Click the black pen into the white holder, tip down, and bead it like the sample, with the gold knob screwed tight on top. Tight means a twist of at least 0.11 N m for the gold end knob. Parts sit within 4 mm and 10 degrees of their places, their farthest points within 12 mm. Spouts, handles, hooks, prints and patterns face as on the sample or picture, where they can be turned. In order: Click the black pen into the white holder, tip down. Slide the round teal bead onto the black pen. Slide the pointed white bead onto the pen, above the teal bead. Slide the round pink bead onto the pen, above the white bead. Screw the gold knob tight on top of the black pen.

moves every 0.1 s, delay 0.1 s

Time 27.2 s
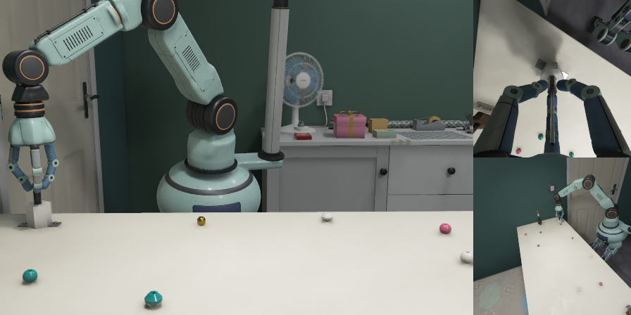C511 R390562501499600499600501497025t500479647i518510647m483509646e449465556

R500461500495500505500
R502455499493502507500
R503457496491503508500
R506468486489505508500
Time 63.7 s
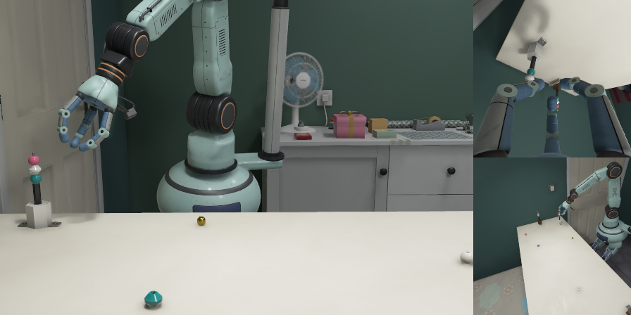C511 R416541501459584464535478409029t500477647i520511647m481511647e482445586

R552525499511472501500
R552525498513471500500
R552525498515470499500
R551524498516470498500
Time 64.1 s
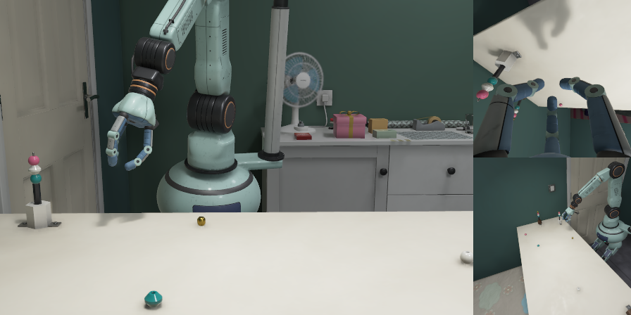C511 R439552501473589463571493430029t500477647i520511647m481511647e484445587

R552525497518470497500
R551525497519470496500
R550526497519470495500
R545526497517473495500
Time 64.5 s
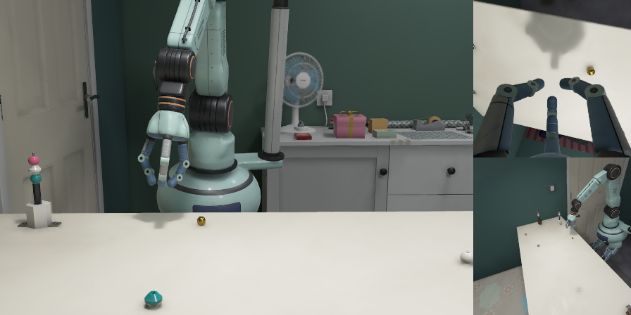C511 R464564500491598482596504473029t500477647i520511647m481511647e483449574

R538525497514478495500
R525519498509487496500
R514513499505494497500
R506507500502498499500
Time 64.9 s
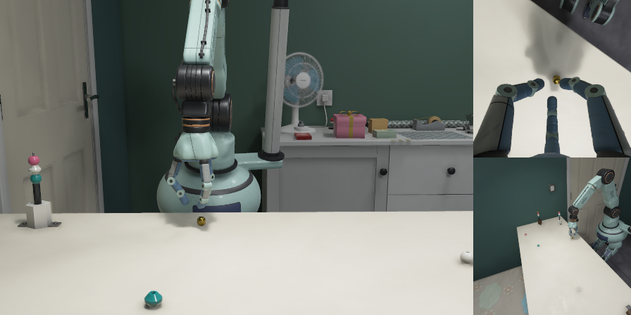C511 R478573499499600498600501500029t500477647i520511647m481511647e484453565

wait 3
R500500500
hold
hold
R500504500
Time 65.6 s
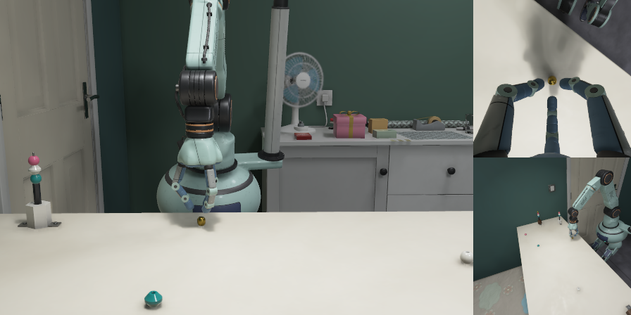C511 R480575499499600500600501502029t500477647i520511647m481511647e484454563

R500509500
R500515500
R500518500
R500516500
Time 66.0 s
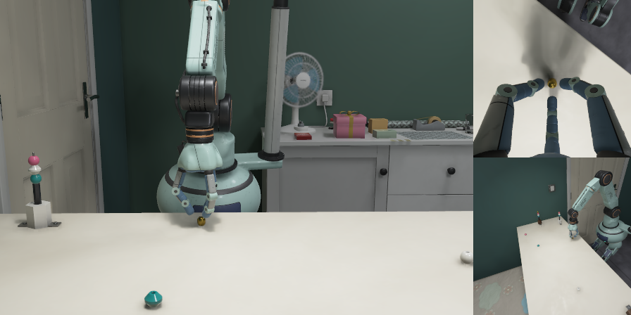C511 R480580499499600500600501502029t500477647i520511647m481511647e484457559

R500511499
R501506500
hold
R500501500t500505500i495498500m504498500
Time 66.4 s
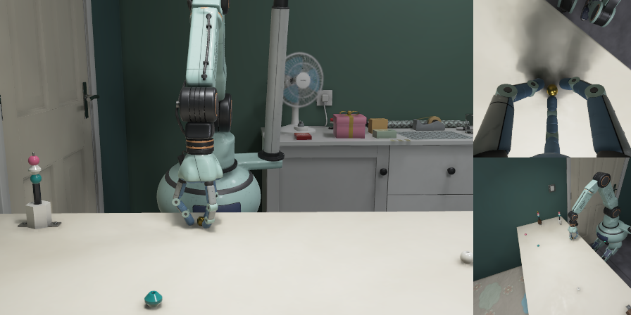C511 R480584499500600500600500502029t500477647i520510647m481511646e484458557

hold
Rt500505500
Rt500505500i495498500m504498500
Rt500505500i496498500m504498500
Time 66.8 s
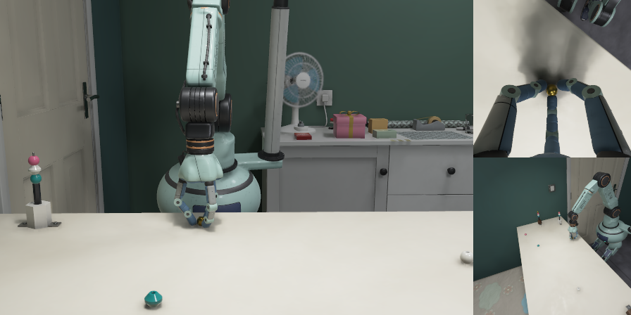C511 R480584499500600500600500502020t500482647i516509647m484509646e484458558

Rt500505500i496498500m504498500
Rt500501500i499500500m502499500
Rt500503498i495497498m504498498
Rt500506496i491495495m508495495
hold
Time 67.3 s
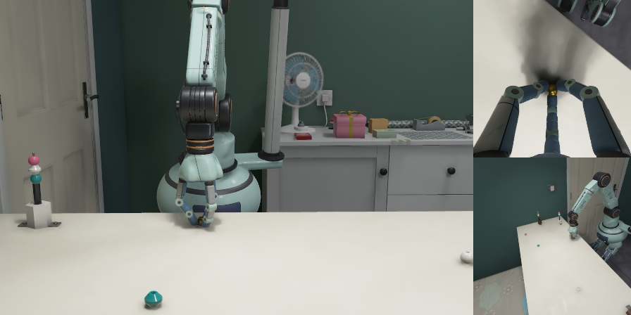C511 R480583499499600500600501502015t500485647i514508647m486508647e484458558

hold
hold
R499494500499500500500t500506498
R496486500496500500500
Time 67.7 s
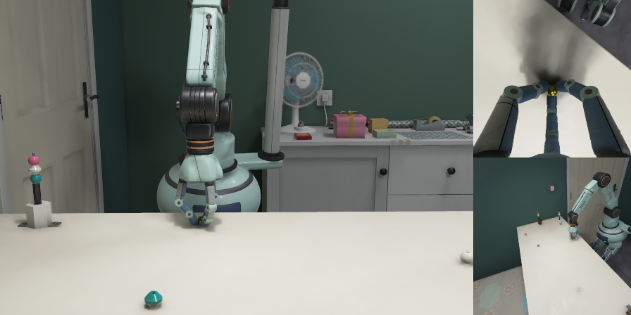C511 R480583499500600500600500502014t500486646i513508646m487507646e484457558

R486477501492499501500
R474470502489497503500
R461469502486494506500
R452472502484492508500
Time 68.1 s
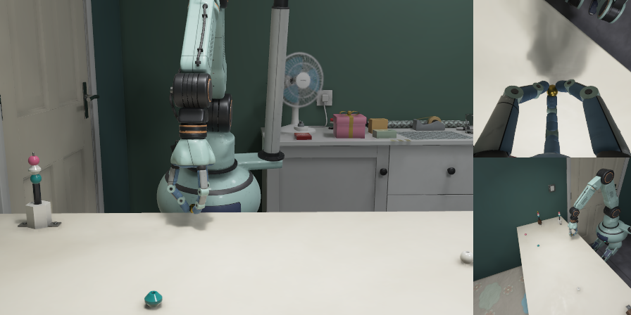C511 R471573499497599486600504505014t500486646i513508646m487507646e483450572

R450474501485491510500
R449475501488491512500
R448475501492492513500
R448475501497493512500
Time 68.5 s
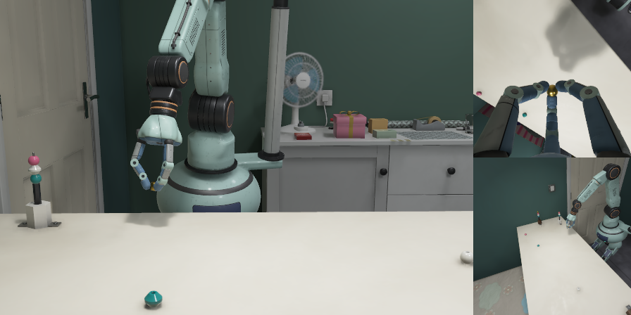C511 R449561500485593465596521516014t500486646i513508646m487507646e482446583

R447474500503492509500
R447475499509492506500
R446475499514492501500
R446475498517491497500
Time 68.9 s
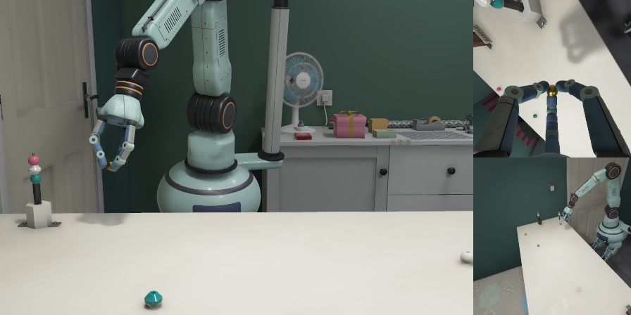C511 R426549500479593470591530529014t500486646i513508646m487507646e478447579

R445477498519490493500i493495496m508497496
R445480498518490491500
R448486499514491490500
R455491500510493492500
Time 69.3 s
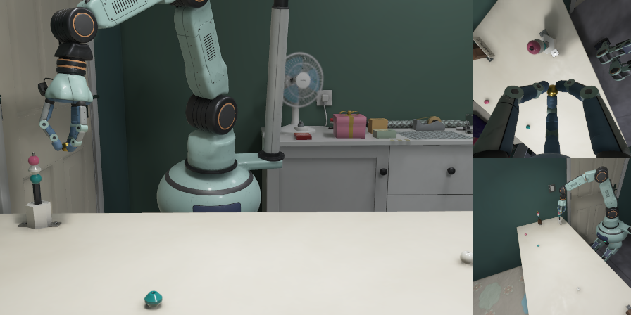C511 R402540501494600493587509548013t500486646i513507646m487508646e460456565

R468496500505496496500
R481499499502499499500
R491500500
hold
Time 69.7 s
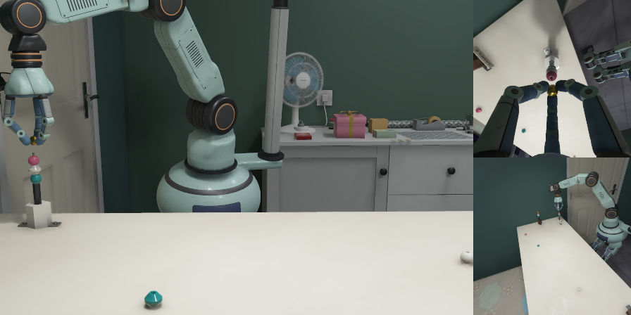C511 R390538501500600500585500553014t500486646i514507646m487508646e451462560

hold
R500500499
Ri491496496m506496497
hold
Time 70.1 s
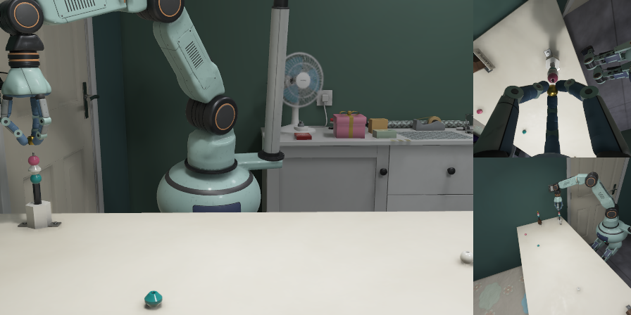C511 R390538501500600500585500553014t500486646i513507646m487508646e451462560

hold
R500503501
R500506501
R500510501
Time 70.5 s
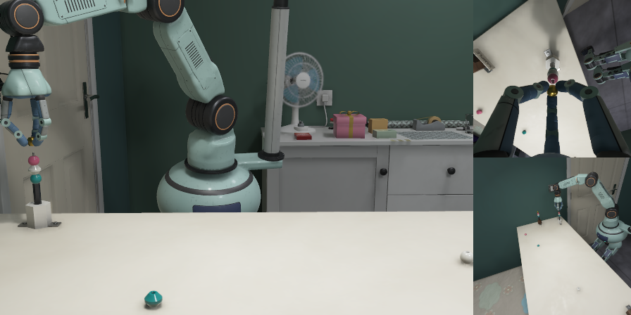C511 R390539501500600500585500553014t500486646i513508646m487507646e451462560

R500512500
R500510500
R500507500
R500504500
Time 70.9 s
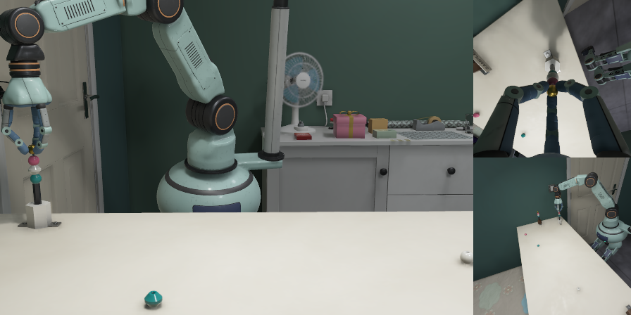C511 R390543501500600500585500553014t500486646i513508646m487507646e451462560

hold
hold
R500501500500513500500
R500501500500528500500
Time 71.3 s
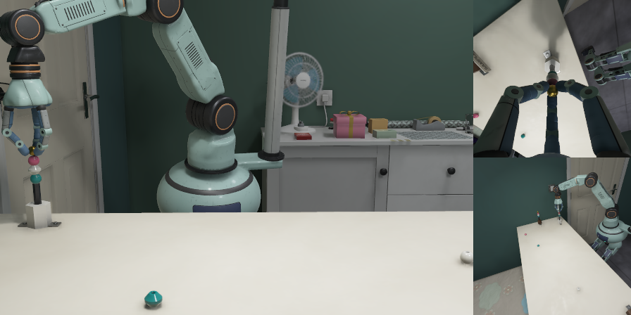C511 R390544501500600500586500550013t500486646i513508646m487508646e451462559

R500501499500542500500
R500501499500551500500
R500501499500555500500
R500501499500555501500
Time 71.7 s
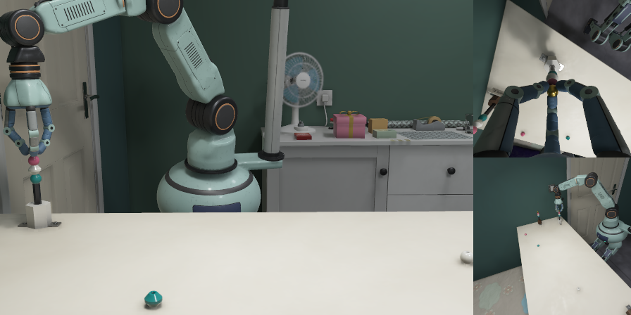C511 R390544501500600500599500488013t500486646i513507646m487508646e451463559

R500501499500556501500
R500501499500556500500
R500501499500556500500
R500501499500556500500
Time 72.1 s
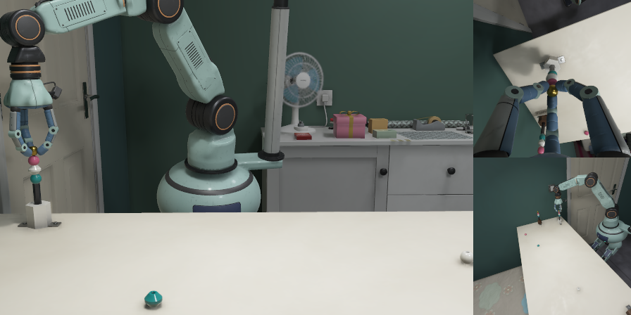C511 R390544501500600500557500418013t500486646i513507646m487507646e451462559

R500501499500556500500
R500501499500556500500
R500501499500555500500
R500501499500555501500
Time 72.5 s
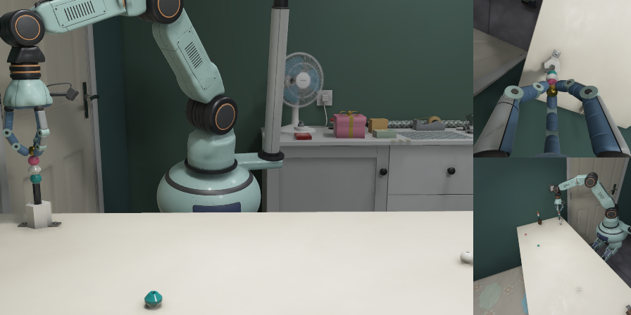C511 R390544501500600500478500402013t500486646i513507646m487507646e451462559

R499501499500556501500
R499501499500557500500
R500501499500556500500
R500501499500556500500
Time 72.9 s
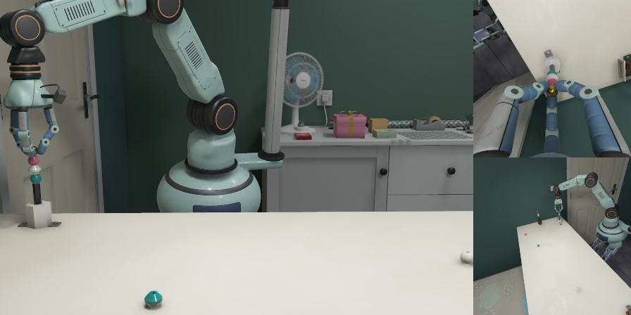C511 R390544501500600500413500451013t500486646i513507646m487507646e451462559

R499501499500555501500
R499501499500556501500
R500500499500556500500t500506497i492497496m507498497
R499501499500556500500
